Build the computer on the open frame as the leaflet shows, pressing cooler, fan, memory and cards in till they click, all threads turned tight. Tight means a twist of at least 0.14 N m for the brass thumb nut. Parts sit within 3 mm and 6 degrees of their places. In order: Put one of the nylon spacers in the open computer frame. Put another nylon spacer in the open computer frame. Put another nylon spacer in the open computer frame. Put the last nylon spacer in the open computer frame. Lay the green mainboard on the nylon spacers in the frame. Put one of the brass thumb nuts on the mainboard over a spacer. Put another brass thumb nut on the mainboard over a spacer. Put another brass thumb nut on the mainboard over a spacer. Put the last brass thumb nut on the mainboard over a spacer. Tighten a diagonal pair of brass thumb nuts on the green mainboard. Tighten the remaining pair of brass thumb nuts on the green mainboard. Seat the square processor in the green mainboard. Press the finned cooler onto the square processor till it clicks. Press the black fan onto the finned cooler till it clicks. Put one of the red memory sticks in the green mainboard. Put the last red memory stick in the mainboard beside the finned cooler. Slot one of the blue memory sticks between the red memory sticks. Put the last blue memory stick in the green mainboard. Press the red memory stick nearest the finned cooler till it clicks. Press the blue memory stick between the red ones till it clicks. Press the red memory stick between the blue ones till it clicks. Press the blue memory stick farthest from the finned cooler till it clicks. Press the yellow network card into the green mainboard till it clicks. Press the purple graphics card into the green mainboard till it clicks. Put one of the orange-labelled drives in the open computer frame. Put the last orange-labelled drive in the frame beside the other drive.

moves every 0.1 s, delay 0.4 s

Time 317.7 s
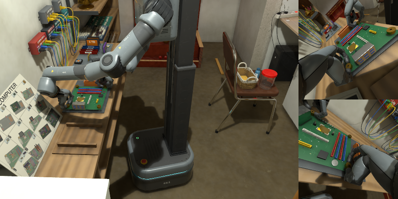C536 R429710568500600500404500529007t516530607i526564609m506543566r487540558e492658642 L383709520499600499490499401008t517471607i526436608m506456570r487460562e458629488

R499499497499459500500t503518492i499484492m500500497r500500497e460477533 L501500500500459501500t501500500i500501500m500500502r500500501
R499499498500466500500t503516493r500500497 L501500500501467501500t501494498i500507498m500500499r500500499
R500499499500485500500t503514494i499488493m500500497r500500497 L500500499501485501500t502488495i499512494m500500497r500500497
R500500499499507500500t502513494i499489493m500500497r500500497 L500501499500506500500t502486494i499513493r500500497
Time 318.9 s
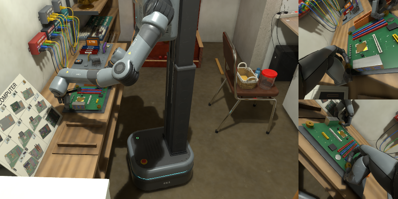C536 R429710568499600500401499488006t516531607i525564609m506544565r487541558e483654658 L384710520499600498530499405006t517470607i525438608m506456568r487460560e472632477

Rt501505498i499495498m500500501 Lt500499499m500499501r500499501
R500500501t502506498i500494498m500500499r500501499 L499500501t499499500m500500503r500500502
Rt501503499i500496498 Lt499499500i500501500r500501503
Rt501501499i500498499m500500499 Lt500499500m500500501r500500501
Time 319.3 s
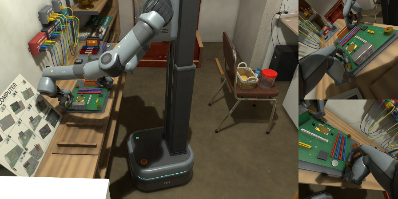C536 R429710568500600500407500536007t517531607i526564608m506545565r487542558e493658640 L384709520498600499482499402006t518470607i525438609m506456565r487459558e458628488

Rt500499500i500501500m500500501r500499501 L499500501500501500500t500499500i500499500m500500498r500499498
Rt500499500 Lt500501500
Rt500498500i500502500 Lt500502500i500498500m500500498
Rt500498500i500503500 Lt500503500i500497500
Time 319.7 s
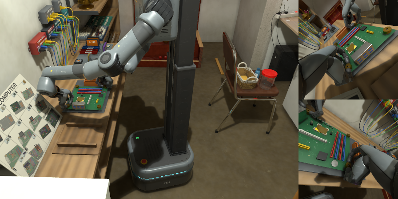C536 R429710568500600501407500537007t517531607i525563609m506544565r486543557e493658639 L384709520498600500481499402007t518471607i525438609m506456568r487459560e457627489

Rt500497501 Lt500503500i500497500
Rt500497500m500500501 Lt500503500
Rm500499504r500499504 L501500499t500501500i500498500m500500501r500501501
R500499499500496500500m500500506r500499505 L501500499500496500500m500500505r500502504
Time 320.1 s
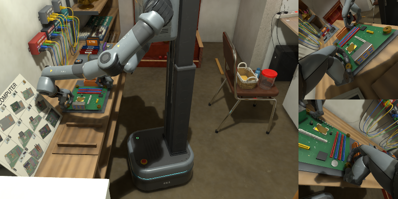C536 R429710569500600501407500537009t517529607i526565609m506545566r487542558e493658639 L383709520498600500480499402010t518472607i526436609m506456565r487457558e456627489

R500500500499490500500m500500506r500499506 L500500498500489500500t499500500m500501507r500502506
R499500500499478501500m500500505r500500504e488496528 L500500498500478500500m500500506r500501506
R499500500500465501500r500500503 L500500498500465500500m500500505r500500504
R499500500500457500500t501499501 L501501498500457500500r500500503
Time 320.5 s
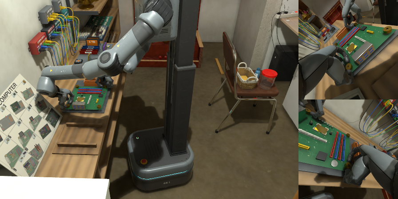C536 R429710569500600501407500537013t517526607i526567609m506544568r487541561e493658639 L383709521498600500481499402014t518475607i526433609m506456566r487458558e456627489

R499500500500454500500m500500501e467482547 L501501499500455500500
R499499500500459500500 L501500500500460500500m500500501
R500499497499467499500 L500500500501468501500
R501499495499479499500 L500500499501480501500
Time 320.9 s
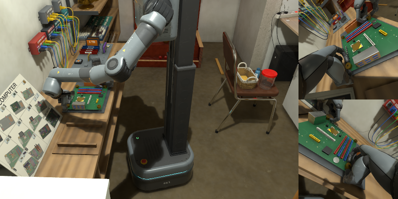C536 R428710568499600501400499499013t517526607i526567609m506544574r487540566e489657650 L383710519499600499520499402014t517475607i526432609m506456573r487460565e465630482

Ri500503501 L501500499501491501500
hold
R501500499500500500500
hold
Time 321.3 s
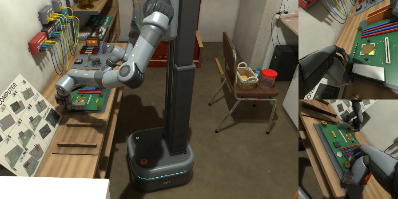C536 R427710570499600501415499447013t518525608i526565608m506544575r487540566e476649666 L383710520499600498567499426014t517475607i526432609m506456575r487460567e478634475

Ri500499500
R500500501
hold
L500500500
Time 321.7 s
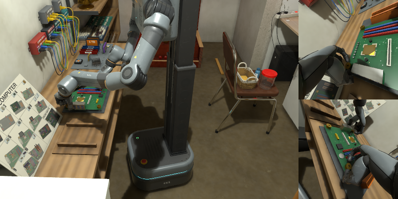C536 R428710568499600500417499444014t518525608i526568609m506544575r487540566e474648667 L384710519499600499570500429014t517475607i526432609m506456575r487460567e481635475

hold
hold
L500500500
Rt500503500i500497500 L500500499t500497500i500503500
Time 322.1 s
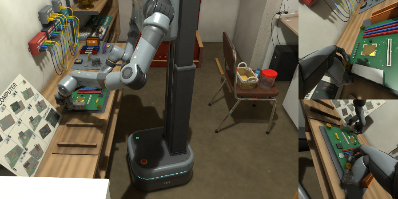C536 R428710568499600500417499444014t518525608i526567609m506544575r487540566e474648668 L384710519499600499570500429014t517475607i526432609m506456575r487460567e481635475

Rt500505500i500495500 Lt500495500i499505500
Ri500495500 L500500499
Ri500495500 L500500499i499505500
Rt500502500i500500499 Li500499500
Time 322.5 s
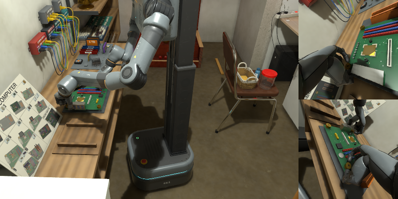C536 R428710568499600500417499444014t518525608i526567609m506544575r487540566e474648668 L384710519499600499570500429014t517475607i526433609m506456575r487460567e480635475

Rt500501498i500496498 Lt500503500i500501499
Rt501508495i499490494m500500497r500500498 Lt501495498i500508496m500500498r500500498
Rt502515492i499484491r500500497 Lt502488494i499515492m500500497r500500497
R501500500t502515493i499483490m500500497 Lt502483493i498518490m500500497r500500497
Rt502517493i498482490m500500497r500500497 Lt502485493m500500497r500500497
R501500500501501500500m500500497r500500497 L500500499500501500500t503484493i499518490m500500497r500500497
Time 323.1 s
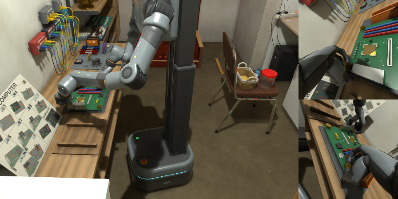C536 R428710568499600500417499444007t518529608i525563609m506544575r487540566e474648668 L383710519499600499570500429008t517471607i526436609m506456575r487460567e480635475

R501500501501505500500m500500497 L500500499500504500500m500500497r500500497
R501501501500510500500m500500497r500500497 L500500499500509500500m500500497r500500497
R501501501500517500500e515508488 L500501499499518500500m500500497
R501501501500524500500m500500497r500501497 L500501499499525500500m500500497r500499497
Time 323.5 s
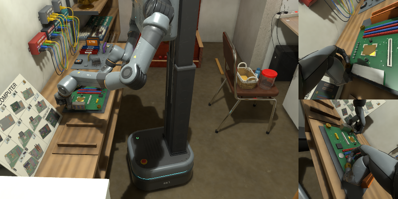C536 R428710568499600500417499444006t517530607i525562609m506544571r487541563e474648667 L383710519499600499570500429005t516469607i525438609m506456571r487460563e480635475

R501501501500528500500 L499501499500528500500
R502501501500530500500i499481488m500500497 L499501499500530500500m500500497
R502500501500530500500t504516492m500501498r500501499e520512470 L499501499500531500500m500499498r500499499
R502500501500531500500 L499501500500531500500
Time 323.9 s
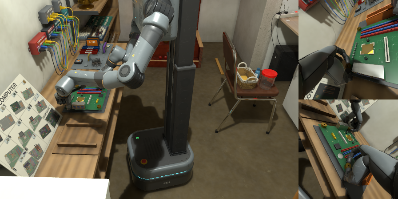C536 R428710568499600500410499456005t516531607i525562609m506544567r487541559e478650664 L383710519499600499559500420005t516469607i525438609m506456567r487460559e477633475

R502500500500529500500 L499501500500529500500
R502500500500524500500 L499500500500524500500
R502500500500513500500 L499500500500514500500
hold
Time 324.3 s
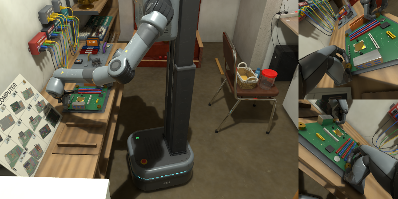C536 R428710568499600500400499497005t516531607i525562609m506544564r487542557e487656653 L383710520498600499521500402005t516468607i525438609m506456564r487458557e467630480

hold
Ri499482489 Lt504485493r500499500
Rt501508497i499491495 Lt502493497i499509496
Rt500499500i500499500 Lt500501500i500501500r500501500
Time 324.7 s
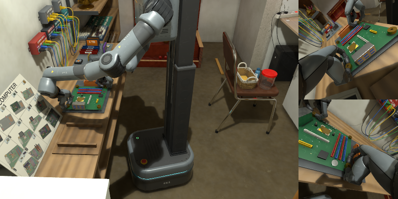C536 R429710568499600500405499530006t517531607i525562609m506545564r487542557e493658642 L383710520499600500488500401005t516468607i525438609m506455564r487458557e458628487

Ri500501500 Li500499500r500501500
Rt500498500i500502500 Lt500502500i500498500
Rt500497500i500502500 Lt500502500i500498500
Rt500496500i500503500 Lt500504500i500497500
Rt500496500i500504499m500499505r500499504 Li500496499
Rm500500506r500498506
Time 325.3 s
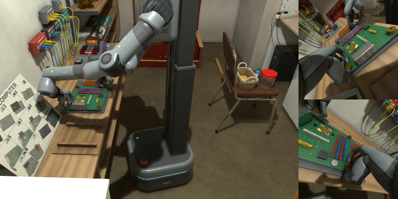C536 R429710568499600500405499530008t517530608i525563610m506545564r486542557e493658642 L383710520499600500487500401007t516470607i525437610m506455564r487458557e458627487

Rm500500506r500498507 L501500500m500501505r500501504
Rm500500506r500499505 Lt501501500m500501507r500501505
R499500500500497500500i500499500m500499505r500500504 L501500499500496499500m500501507r500501505
R499500500500491500500 L501500500500490499500m500500506r500500506
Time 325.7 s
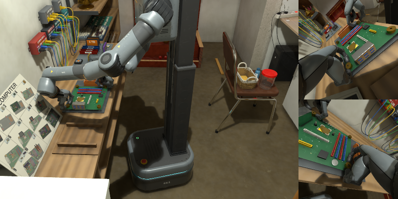C536 R429710568499600500405499530013t517526607i526567609m506544566r487541559e493658642 L383710520498600500487500401013t516473607i526433609m506455564r487458557e457627488

R499500500500480500500e487495524 L501500500500480500500r500501505
R499500500500468500500m500500501 L501500499499468501500m500500503
R499500500500460499500 L501500498499460501500i500501500e535505471
R499500500500458499500 L501500499500458500500
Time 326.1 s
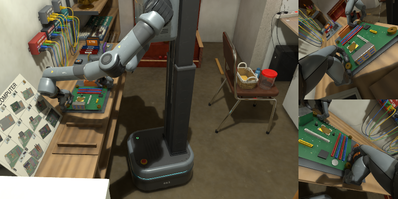C536 R429710568499600500404499527014t517525607i526568609m506544574r487540566e493658642 L383710520499600500491500400013t517474607i526432609m506457571r487459562e458628487

R499500500500463500500 L500500499501463500500
R499500500500470500500e471484527 L500500500501470501500
R500500500499481500500t500505500i499495500 L500499500500481501500t500496500i499505500
R499500500499492499500 L501499500500492501500
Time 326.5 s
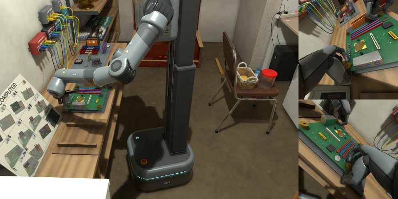C536 R428710568499600501402500479014t517525607i526567609m506543575r487540566e485655656 L384710519499600498539498408013t517474607i526432609m506457575r487460566e469630478

R500500500i499495500 L500500501i499505500
R500500500500500500500i499495500 L500501500t500498500i500499500
Rt500497500i500499500 Li500499500
Rt501505497i499493496m500500498r500500499 Li500504499
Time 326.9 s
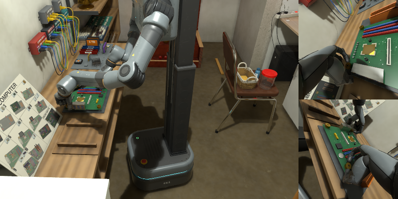C536 R428710568499600500417499445010t517527608i526565609m506543575r487540566e474648667 L383710519499600499570500428010t517473607i526435609m506457575r487460566e479633473

Rt502513494i499487492m500500497r500500497 Lt501493497i499511495m500500498r500499498
Rt502514494i499486492m500500497 Lt502486493i499517491m500500497r500500497
R501500500500503500500t502513494i499486491m500500497r500500497 L501500499500503500500t503484492i499517490m500500497r500500497
R501500500500507500500t502514494i499484491m500500497r500500497 L501500499500507500500t503483492i499518490m500500497r500500497
R501500500500515500500t503515493i499484490m500500497r500500497 L501500499500515500500m500500497r500500497
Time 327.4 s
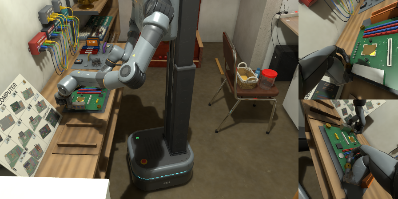C536 R428710568499600500417499444007t517529607i525561609m506544574r487540566e473648667 L383710519499600499570500429007t517470607i525436609m506457575r487460566e479633473

R501500501500523500500m500500497r500500497 L500501500500523499500m500500497r500500497
R501500501500529500500m500500497r500500497e525514474 L500501500500529499500m500500497r500500497
R501500500500533500500 L500501500500533500500
R502500500500534500500m500500497r500501498 L500501500500534500500m500500497r500499498
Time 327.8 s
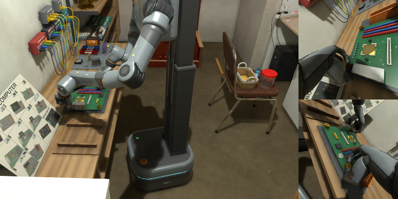C536 R428710568499600500414499448005t517531607i525561609m506544570r487540562e475649666 L383710519499600499567500425005t518469607i525438609m506457571r487460563e478632473

R502499500500534501500e520511463 L500501501500535500500
R502499500501533500500 L500501501500533500500
R502499500500529500500m500501498r500501499 L500501500500530500500m500499498r500499499
R502499499500521500500 L500500500500521500500
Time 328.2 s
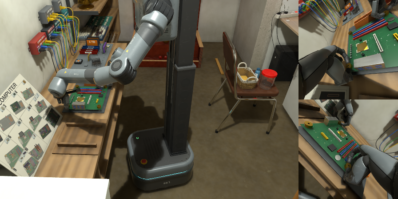C536 R428710568500600500401500486005t517531607i525561609m506544567r487540559e486655656 L383710520499600499532500405005t518469607i525438609m506457568r487460559e468629477

L500500500500510500500
hold
hold
Rt502510496i499488493 Lt501488495i499513493r500499499
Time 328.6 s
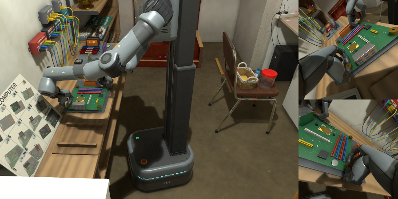C536 R429710568499600500405499533005t517531607i525561609m506544564r487542557e493658641 L383710520499600500486500401005t518469607i525438609m506456565r487459558e457626487

Rt501503499i500496498 Lt500496498i500504498r500499500
Rt500499500i500501500 Lt500501500i500499500r500501500
Rt500498500 Lt500502500r500501501
Rt500497500i500502500 Lt500503500i500498500
R500500500t500497500i500502500 Lt500503501i500498500
Rt500496500i500504499 Lt500504500i500496500
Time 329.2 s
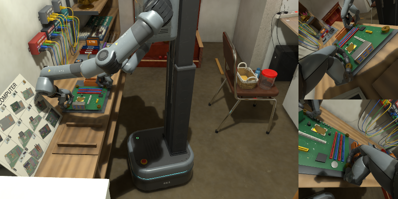C536 R429710568500600500409499541006t517531607i525562609m506545563r487542557e494658638 L383710520499600500477500403006t518469607i525438609m506456564r486457557e454625490

Lt500502500
Rm500499504r500499503 Lt500502500m500501503r500501502
Ri500501500m500499507r500499505 Lm500500506r500501505
R500500501500499500500m500498507r500499505 L500500500500499500500m500500506r500501505
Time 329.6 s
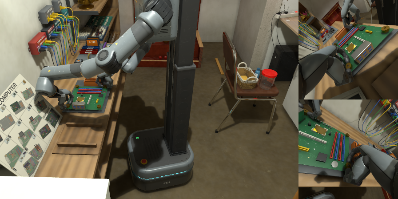C536 R429710568500600500409500540010t517528607i526565609m506545563r487542557e494658638 L383710520499600500477500403010t518472607i526435609m506456564r487458558e454625490

R500500501500493500500t501500501m500500506r500499506 L501501500500493500500m500500506r500500506
R500500501500484500500m500501505r500499505 L501501499500484500500m500500505r500500504
R499500500500470500500e484494536 L501501497499470500500r500500503
R498500500500459500500 L501500497499459500500m500500502
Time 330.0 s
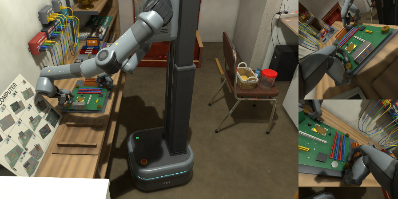C536 R429710568500600500408499540014t517525607i526568609m506543568r487541561e494658638 L383710520499600500477500403014t518474607i526432609m506456568r487459561e454625490

R498500500500454500500m500500501 L502500498500454500500
R499500500500455500500e465482545 L501500499500455501500
R499500500499462499500 L501500499501462501500
R499500500499472499500t500503500i500497500 L501499500501472501500t500497500i500504499e521505491
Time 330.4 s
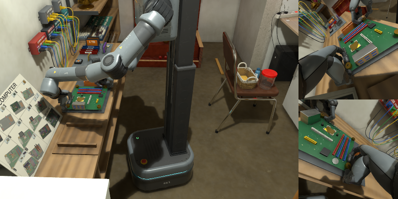C536 R428710568499600501400499509014t518525608i526568609m506544574r487540566e491657646 L383710519499600498509499400014t518475607i526432609m506456574r487460566e461628484

R500500499499485500500t500505500i500495500 L500500500500485501500t500495500i500505499
R500500500 L500500501i500505500
Ri500495500 Li500499500
Rt500497500i500499500 Lt499500500i500499500
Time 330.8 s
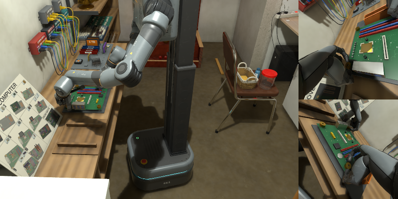C536 R428710568499600500413499451014t518525608i526568609m506544575r487540566e478650664 L384710518499600499564499423014t518475607i526433609m506456575r487460566e476631473

Rt500504497i499493496m500500499r500500499 Lt500496498i499507497m500500499r500500499
R500500500t501512494i499487493m500500497r500500497 Lt501489495i499515493m500500497r500500497
Rt502517492i499484490 Lt502487494i499516492
R500500500500501500500i499485491m500500497r500500497 L501500499t503486493i499516491m500500497r500500497
R500500501501504500500t504517493i499483491m500500497r500500497 L501500499500504500500t502491496i499512494m500500497r500500497
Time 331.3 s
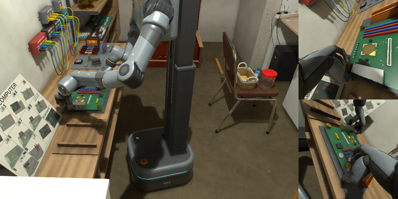C536 R428710568499600500417499444008t518529608i525563609m506544575r487540566e474648667 L384710519499600498570500429008t517470608i526435609m506456575r487460566e478632472

R500499501500509500500m500500497 L500500499500510500500t502490495i499513493m500500497
R500500501500517500500t505517492m500500497r500500497 L500501499500518499500t502488494i499515492m500500497r500500497
R500500501500524500500i499483490m500500497 L500501499500524499500t502486493i499516490m500500497
R501500501500529500500t505515493i499485491m500500497r500501497e523514475 L500501500500528500500i499517490m500500497r500499497
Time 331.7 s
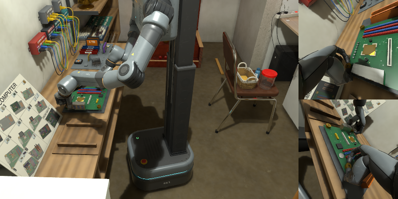C536 R428710568499600500417499444005t516531607i525562608m506544572r487540563e474648667 L383710519499600498570500428006t517469607i525437609m506456571r487459563e478632472

R501500501500530500500t505516492i499483490m500500497 L500501500500530500500m500500497
R501500501500530500500t505517491i499483489m500500497 L500500500500531500500m500500497r500499498
R501500501500530500500m500501498r500501499 L500500500500530500500m500499498r500499499
R501500501501528500500 L500501500500529500500
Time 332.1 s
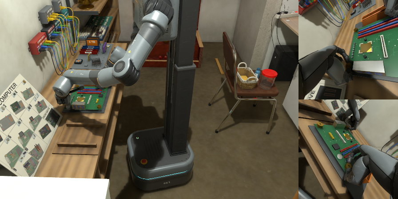C536 R428710568499600500406499465005t515531607i525561609m506544568r487540560e481652661 L383710519499600499551500414006t518469607i525437609m506456568r487459560e472629474

R501500501501523500500 L500500500500524500500
R501500501500513500500 L500500500500514499500
hold
hold
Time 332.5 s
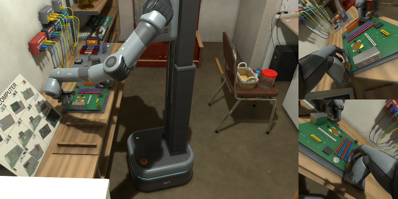C536 R428710568500600500400500510005t515531607i525561609m506544564r487541558e490657648 L383710520498600500510500400006t518469607i525437609m506456564r487458557e463627481

hold
hold
Rt504511495i499488494r500501500 Lt501490496i499512494
Rt501503499i500497499r500501500 Lt500498499i500503499
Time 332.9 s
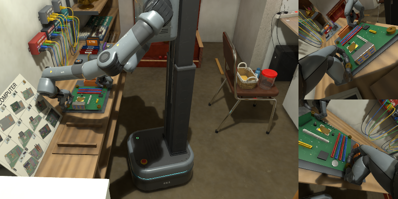C536 R428710568499600500405499531005t515531607i525561609m506545564r487542557e494658641 L383710520499600500487500401006t518469607i525437609m506455564r487458557e456626487

Rt500499500i500501500r500499500 Lt500501500i500499500
Rt499498500i500502500r500499500 Lt500502500i500498500
Rt499498500i500502500 Lt500503500i500498500
Rt500497500i500502500 Lt500503501i500498500
Rt501495500i501505500m500499503r500500502 Lt500503500i500497500
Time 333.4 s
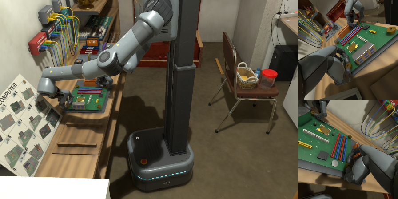C536 R428710568499600500405499531006t516531607i525561609m506545564r486543557e494658641 L383710520499600500487500401006t518469607i525437609m506455564r487458557e456626487

Rt501497500i500504500m500499506r500499505 Li500498500
Rt501498500m500499507r500499505 Lm500501504r500501504
Rm500500506r500499506 Lt500501501m500500506r500502506
R500500499500498500500m500500505r500500505 L500500500500498501500t500501501m500500506r500502506
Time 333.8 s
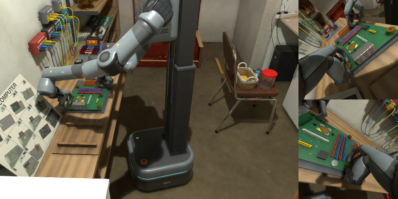C536 R429710569500600500405500531009t515529607i526564609m506545564r487542557e494658641 L383710520499600500487500401010t517472607i526434609m506455564r487458557e456626487

R500500499500493500500t501500500e493499510 L501500500500493501500m500500506r500501505
R499500500500485500500m500500502r500500502 L501500499500484500500t500501500m500500505r500500504
R498500500500472500500 L500500499500472500500m500500504
R499500500500462500500 L501500499499463500500m500500502e531503471
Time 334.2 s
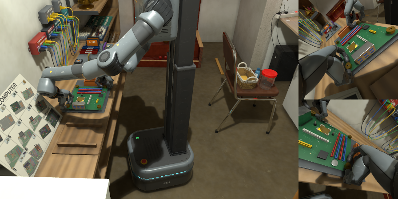C536 R429710568500600500405500531014t516525607i526568609m506544571r487540563e494658641 L383710520499600500487500401013t517474607i526433609m506456567r487459560e456626487

R500500500500459500500 L501500498499459500500
R499500500499460500500e468483539 L501500499500460500500
R500499496499467500500 L501500500501467501500
R501499495499476500500t500504500i500496500 L501500499501476501500t500496500i500504500
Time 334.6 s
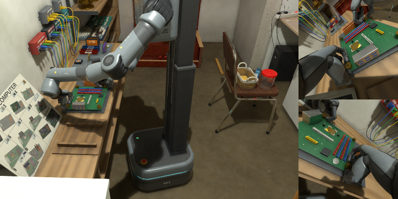C536 R428710568500600501400500507014t517525607i526568609m506544574r487540566e490657649 L383710519499600499511499401014t517475608i526433609m506456574r487460566e463628481

R502499494499487499500t500505500i500495500 L501500498501488501500t500495500i500505500
Ri500496501 Li500505500
Ri500501500 Li500505500
R500500500500500500500t501503498i500496498r500500499 Li500501499
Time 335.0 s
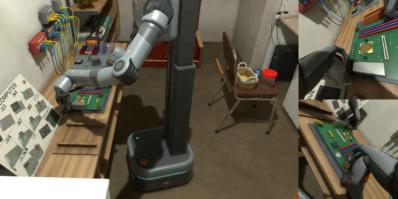C536 R427710570498600501411499454013t517525607i526566609m506544574r487540567e478650665 L383710519500600498562499422014t517475607i526433609m506456574r487460566e475629472

Rt502509496i499490495m500500497r500500497 Lt500502500i500502499
Rt502510495i499488494 Lt501494497i499508495m500500498r500500499
Rt501505498i499493497m500500497r500500497 Lt502490495i499512494m500500497r500500497
R500499500500502500500t501507498i499492497m500500497r500500497 L500500500500501500500i499512494m500500497
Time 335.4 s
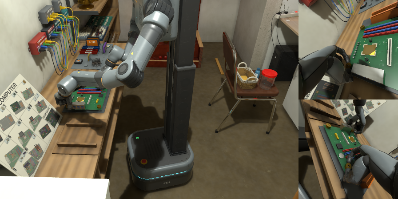C536 R428710568499600500417499444008t517529608i525562609m506544574r487540567e475649667 L383710519499600499570500429008t517470608i525436610m506456574r487460566e477630471

R500499501500506500500t502508498m500500497r500500497 L500500500500505500500t502490496i499513493m500500497r500500497
R500500501500511500500i499491496m500500497r500500497 L500500500500511500500t502489495i499514492m500500497r500500497
R501500501500520500500e517509485 L500501500500520500500t501493497i499510495m500500497r500500497
R501500501500527500500t502509497m500500497r500501497 L500501500500528500500t501492497i499511494m500500497r500500497
